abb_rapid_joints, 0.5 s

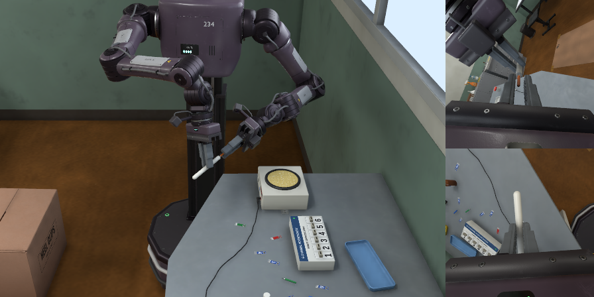R joints 81 4 -74 69 -84 -25 16, 576 75 217, 30 16 -94, -67 -66 -33, 10. L joints -9 38 -5 122 -30 -11 154, 523 124 225, 74 -63 -24, -44 -18 -88, 14. Torso joints 755. Base. Camera 1860 205 1056, -85 -6 -52, -8 100 2
T_ROB_R: MoveAbsJ [81.2,4.2,-74.1,69.4,-83.7,-25.3,15.9], vmax, fine, tool0;
T_ROB_R: g_MoveTo 10.5;
T_ROB_L: MoveAbsJ [-9.4,37.9,-5.4,121.8,-29.9,-10.6,154.2], vmax, fine, tool0;
T_ROB_L: g_MoveTo 13.6;
Set_torso [755.0];
Set_base [0.0,0.0,0.0];

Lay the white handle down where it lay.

T_ROB_R: MoveAbsJ [81.2,4.2,-74.1,69.5,-83.7,-25.3,15.9], vmax, fine, tool0;
T_ROB_R: g_MoveTo 0.0;
T_ROB_L: MoveAbsJ [-6.2,48.8,-14.3,121.9,-19.3,-8.3,102.2], vmax, fine, tool0;
